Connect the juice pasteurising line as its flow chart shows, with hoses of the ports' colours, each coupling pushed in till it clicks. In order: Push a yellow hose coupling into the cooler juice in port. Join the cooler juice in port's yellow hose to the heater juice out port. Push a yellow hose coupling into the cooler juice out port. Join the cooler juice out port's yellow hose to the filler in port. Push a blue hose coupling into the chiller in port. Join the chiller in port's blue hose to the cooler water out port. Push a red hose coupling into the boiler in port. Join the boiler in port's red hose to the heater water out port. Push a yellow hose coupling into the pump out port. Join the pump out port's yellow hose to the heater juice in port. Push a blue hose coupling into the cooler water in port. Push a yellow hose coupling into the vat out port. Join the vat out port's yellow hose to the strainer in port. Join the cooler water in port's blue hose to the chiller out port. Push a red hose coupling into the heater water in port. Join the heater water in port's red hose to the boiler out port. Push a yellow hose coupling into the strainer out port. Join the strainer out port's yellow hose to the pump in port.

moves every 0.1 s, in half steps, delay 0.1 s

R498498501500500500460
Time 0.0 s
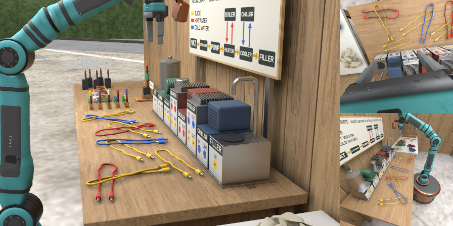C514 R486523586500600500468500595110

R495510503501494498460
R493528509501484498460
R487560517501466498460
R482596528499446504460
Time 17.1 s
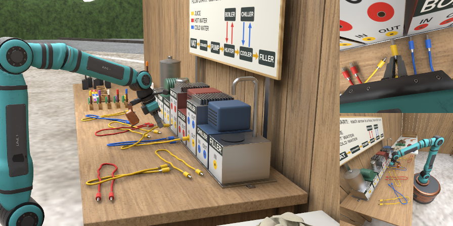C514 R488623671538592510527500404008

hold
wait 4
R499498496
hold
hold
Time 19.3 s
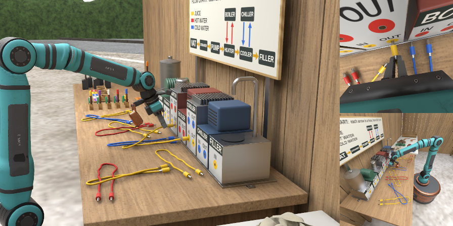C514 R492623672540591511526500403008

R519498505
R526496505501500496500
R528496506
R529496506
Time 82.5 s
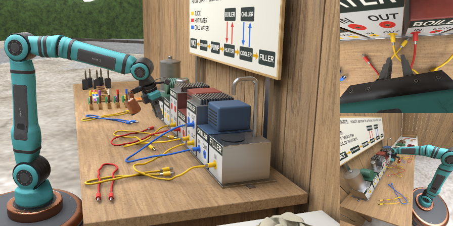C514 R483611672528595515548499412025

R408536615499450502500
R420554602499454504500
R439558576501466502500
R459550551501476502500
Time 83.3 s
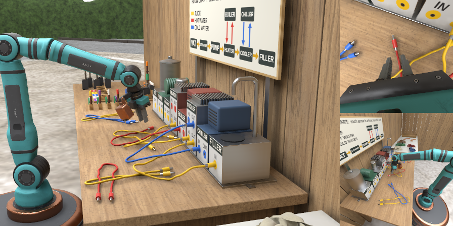C514 R467622693521595522572500431025

hold
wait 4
R505516505498500499493
R510534509
R515550514
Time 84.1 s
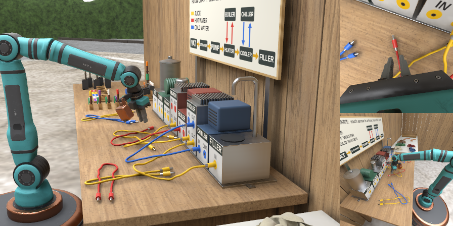C514 R467624693521595522573500431018

R517552515501498498500
R513546514
R507536510
R502522507500500500500
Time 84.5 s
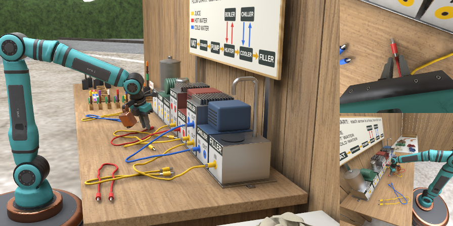C514 R470632695521595522573500432018

R501510502
hold
hold
hold
R498498501500500500482
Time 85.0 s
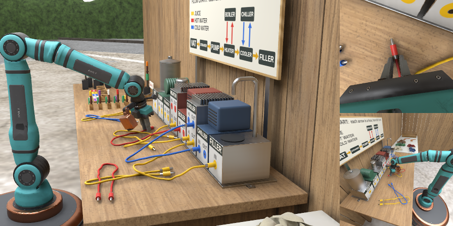C514 R470634696521595522573500432018

hold
hold
hold
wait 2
R498484499
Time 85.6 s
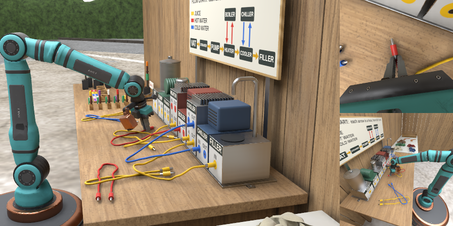C514 R470634696521595522573500432008

R501466496500502500500
R506436487500508500500
R512414472501518498500
R525404447501534498500
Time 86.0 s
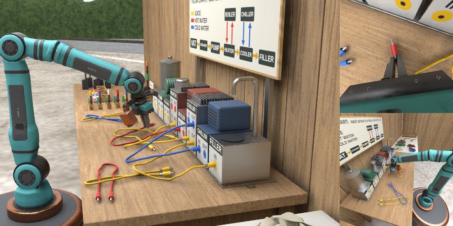C514 R471628695521595521571500430008

R539402421501548498500
R548408401501560498500
R554416395501566498500
R555428407501560498500
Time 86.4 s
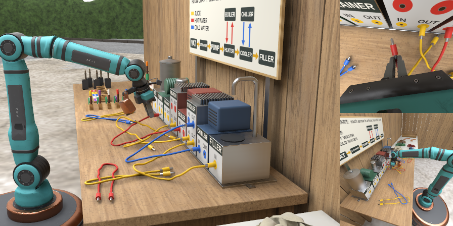C514 R477613682527595516550500413008

R553444428501548498500
R545464457501530498500
R533482480
R520492495
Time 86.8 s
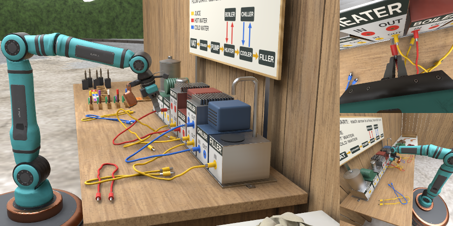C514 R487604671531595509526500403008

hold
hold
hold
hold
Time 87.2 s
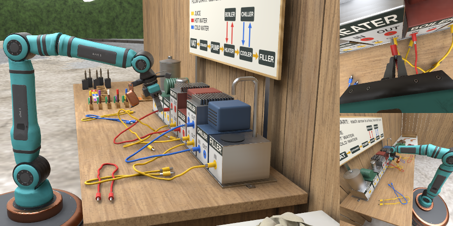C514 R488604671531595508525500403008

hold
R504498501498500499500
R512498503
R517496505
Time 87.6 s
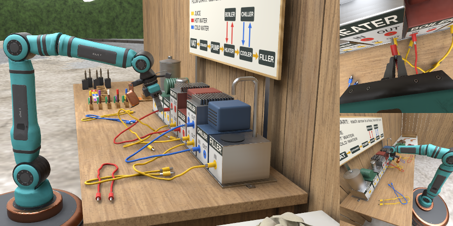C514 R488604671531595508525500403008

R517496505
R515498504
R513498506
R509498505
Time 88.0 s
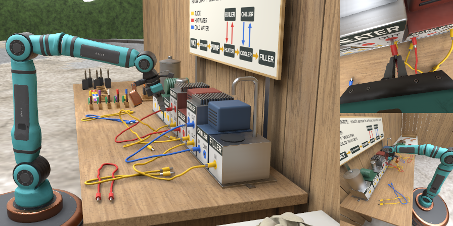C514 R491604672531595508525499403008

hold
hold
hold
R510496503501500498500
R517496505
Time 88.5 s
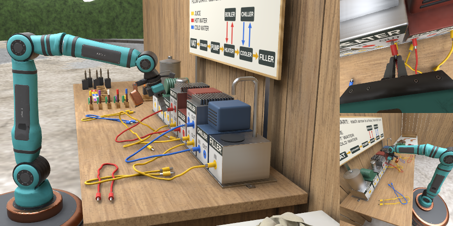C514 R492604672531595508525500403008

R523496506501500496500
R523496506
R525496507502502494500
R527498508
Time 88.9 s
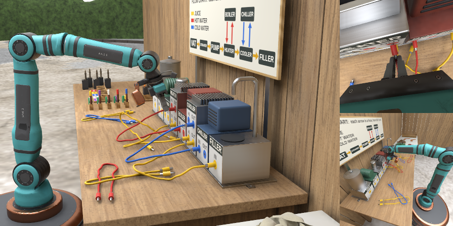C514 R495604672530595508525500403008

hold
R521498506500500492500
R513498504
R506498502500500492500
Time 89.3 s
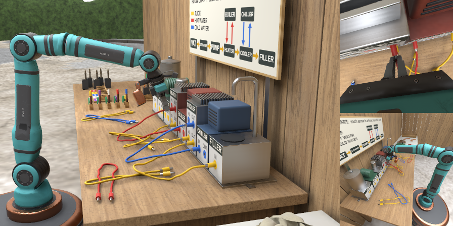C514 R495604673530595507525500403008

R498498499502500494500
R492498500501500496500
R492498500501500498500
R492498500
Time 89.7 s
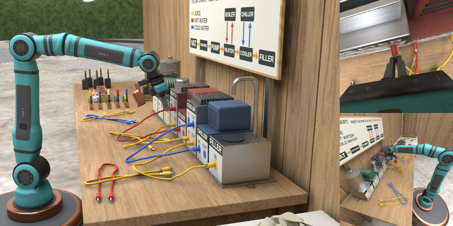C514 R495604673531595508525500403008

hold
hold
R496496501500500500500
hold
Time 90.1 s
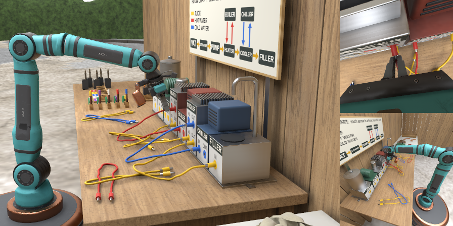C514 R495604673532594508525500403008

hold
hold
R496496501500500500517
hold
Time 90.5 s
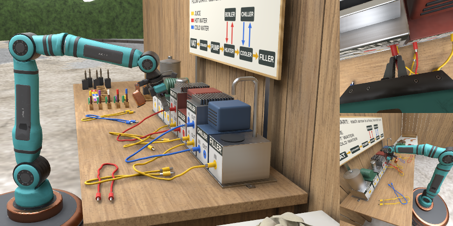C514 R495604673532594508525500403008

hold
hold
R496494499
R492486498
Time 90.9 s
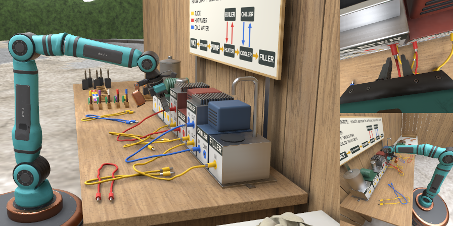C514 R495604673532594508525500403025

R484472498499498502500
R478456498499494502500
R467450499499482502500
R451456499499456502500
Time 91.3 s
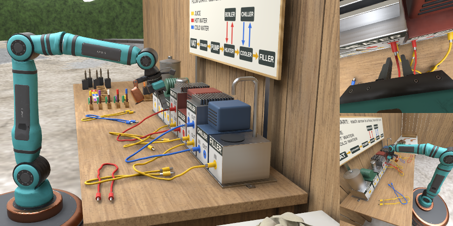C514 R492599672531595509528500404025

R434474500499430502500
R422498503497404503500
R413512507497386503500
R408522510495374505500
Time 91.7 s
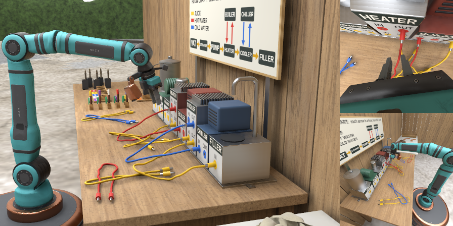C514 R482596672524595519562499422025

R407526512495366505500
R407528512495364503500
R409528512496362501500
R411528513494362500500
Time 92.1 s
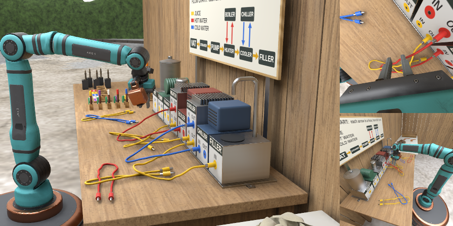C514 R466602674502596527600499494025

R413526513494360498500
R415526514494360498500
R419526515495362496500
R423524516495362496500
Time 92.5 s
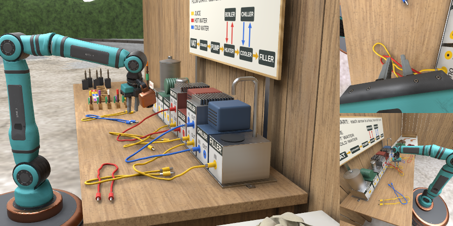C514 R452606676485597517574499567025

R425522516497362495500
R429518517497362495500
R433514517500362494500
R435514517500362494500
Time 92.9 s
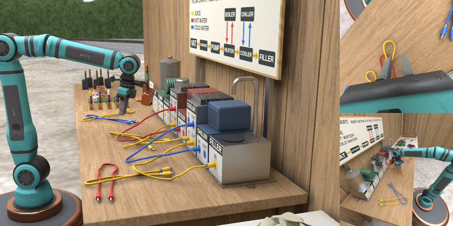C514 R441610679481598501505500600025

R437518518502362494500
R443526517502366494500
R450534517504376495500
R461534514503400497500
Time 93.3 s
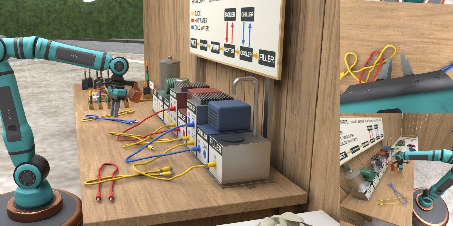C514 R431614682488599489435500576025

R472528511502428499500
R484518506502458499500
hold
hold
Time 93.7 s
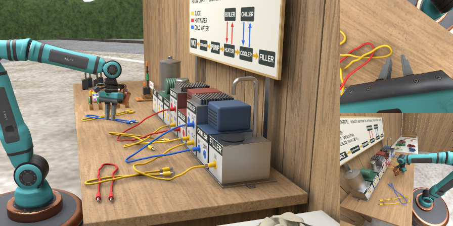C514 R428618683493599487414500551025

hold
hold
R499502498500502500493
R503520488
R509542475
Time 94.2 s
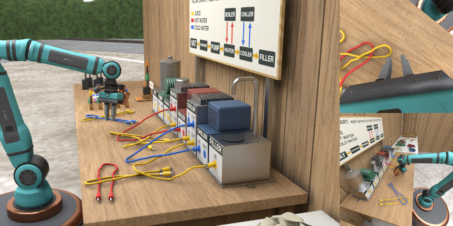C514 R428619683493599488414500551018

R511562468
R509572467
R505568476
R500552484
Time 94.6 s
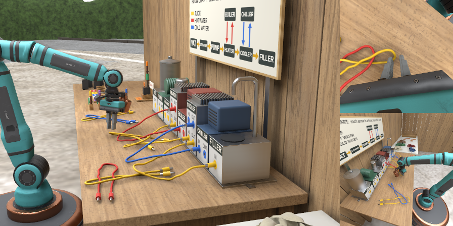C514 R430629679492599488414500551018

R498532493
R497514497
hold
hold
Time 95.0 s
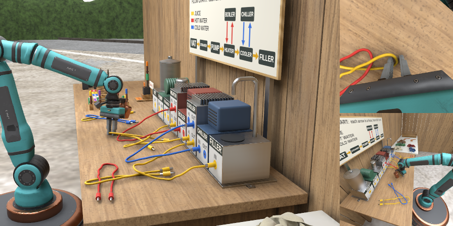C514 R430634677493599488414500551018

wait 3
R500498500
hold
hold
R500498500499500502494
hold
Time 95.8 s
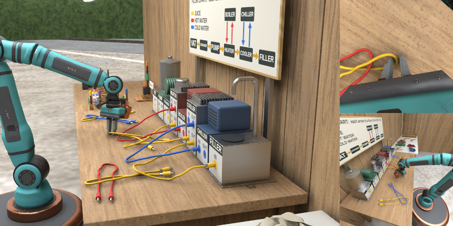C514 R430634677492599488414500551012

R498500499500500500496
hold
R498498499500500500497
hold
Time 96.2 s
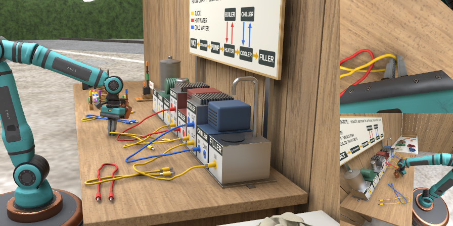C514 R430634677492599487414500552006

hold
hold
R492496508
R484494519
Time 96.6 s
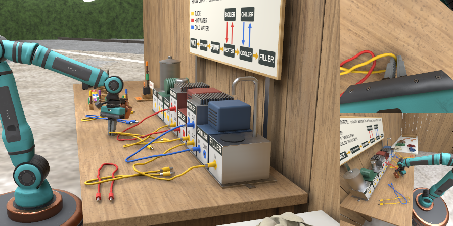C514 R430634677492599487414499552006

R471490536501500498500
R459486551
R449486563
R445488570
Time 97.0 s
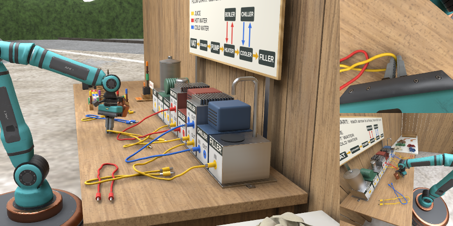C514 R426633683492599487414500552006

R445492572
R444496574500500500500
R444498574
R444498576
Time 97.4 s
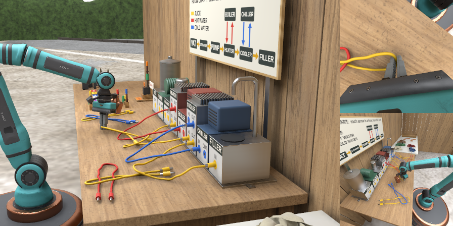C514 R416632697493599487414501552006

R444498576
R444498576
R444498576
R442498575
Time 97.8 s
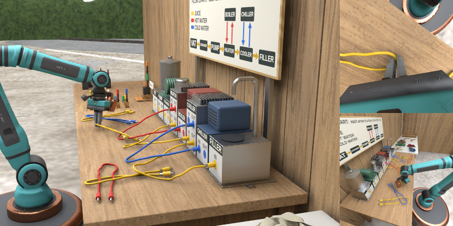C514 R407632709493599486414501552006

R442498575
R444500576
R444498576
R444498574
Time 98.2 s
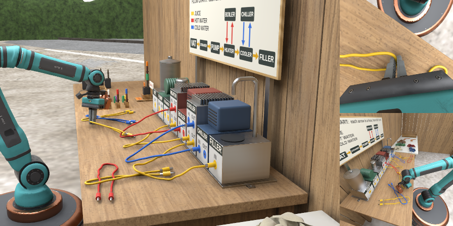C514 R398632721493599486414501551006

R445498572
R448498568
R458498555
R468498541
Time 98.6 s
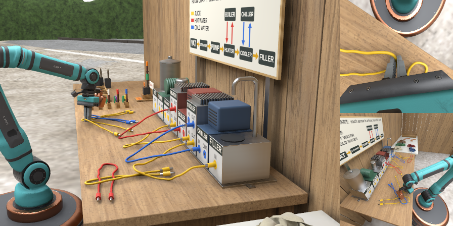C514 R390632733493599486414501551006

R481498524
hold
hold
hold
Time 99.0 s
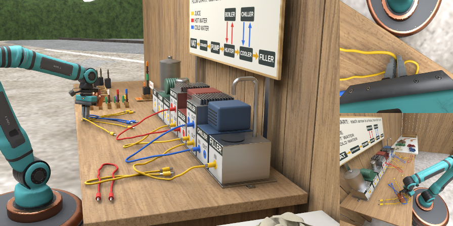C514 R387632736493599487414500552006

hold
hold
hold
hold
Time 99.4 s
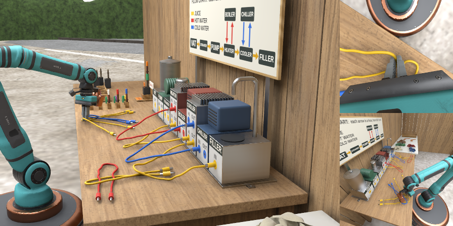C514 R387632736493599487414500552006

hold
R498498499500500500514
hold
hold
hold
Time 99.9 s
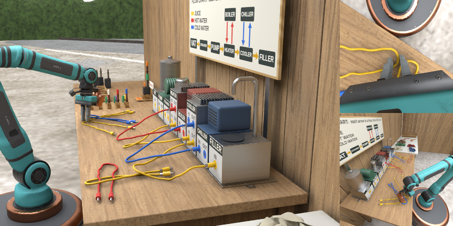C514 R387632736492599487414500552020

hold
hold
R498490499500500500505
R498476499
R497454503500498500500
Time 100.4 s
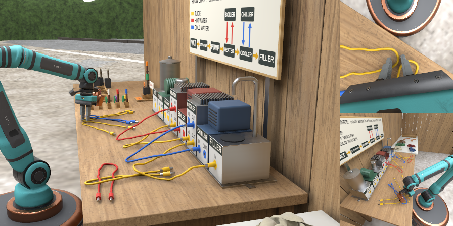C514 R387631736492599487414500552025

R498432508500496500500
R504410522500488500500
R512394539500480500500
R522388564500464500500
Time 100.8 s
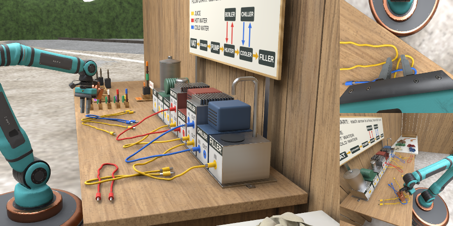C514 R388618739493599487412500547025

R532392588498450499500
R542406609498436501500
R549424628498428501500
R554446640498420501500
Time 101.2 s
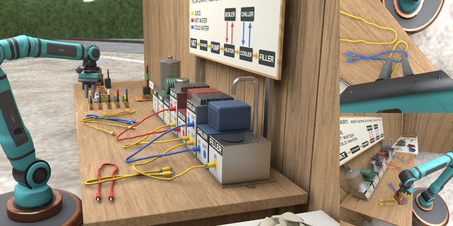C514 R394602755498599484401500517025

R557464647498416499500
R558480651496414499500
R557490653496412499500
R559494653498412499500
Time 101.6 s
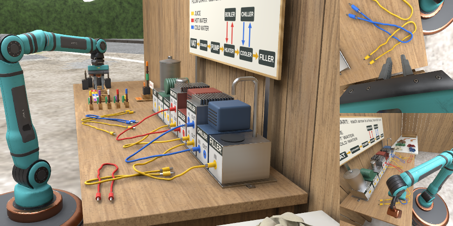C514 R404597779506598483405500469025

R559492652498414499500
R555484644498418499500
R552474633499422498500
R541472607501438498500
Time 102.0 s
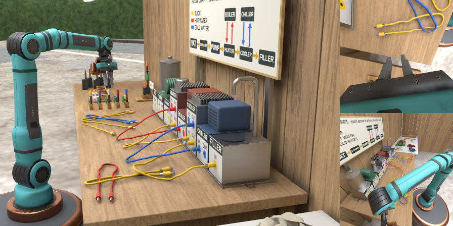C514 R414596803513598486430499429025

R530474577501454498500
R517482542501474498500
R507490519
hold
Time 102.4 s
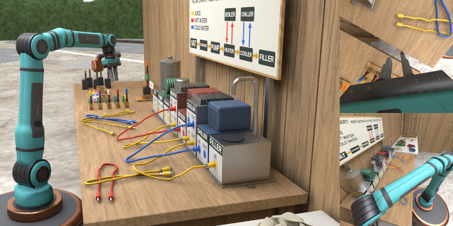C514 R417593813516598489445500416025

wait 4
R499496496
hold
hold
R499496496
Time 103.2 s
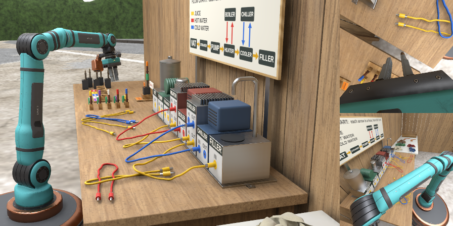C514 R418592813517598489446500416025

hold
hold
B501498500
R499498498 B500492500
B499482500
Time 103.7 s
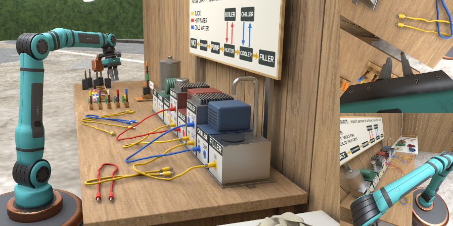C514 R418593812517598489446500416025

B497472500
B496464500
B496457500
B496450500
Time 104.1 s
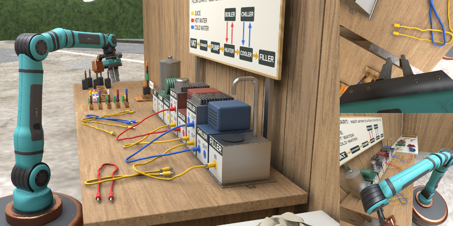C514 R421592797517598489446500416025

B495443500
B494438500
B494435500
B494432500
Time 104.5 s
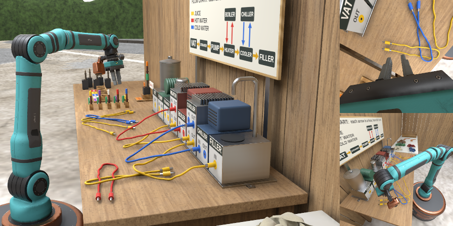C514 R428592772517598489446500416025

B494431501
B494431501
B494433500
B494436499
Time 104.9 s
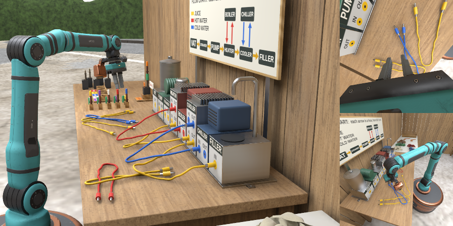C514 R434592743517598489446500416025

B495440500
B495445500
B496451500
B496458500
